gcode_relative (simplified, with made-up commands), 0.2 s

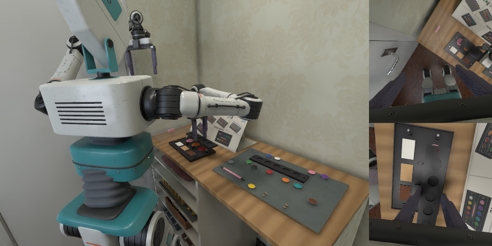R 410 -267 76, 0 0 -100, 70 -72 0, 52. L 440 37 435, 0 0 -100, 0 -100 0, 128. Base. Camera -470 -430 480, 91 26 -33, 25 -97 -7

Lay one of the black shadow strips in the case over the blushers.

T1 G91 G1 X20.4 Y22.6 Z-7.9 A0.0 B0.0 C0.0 S42.1
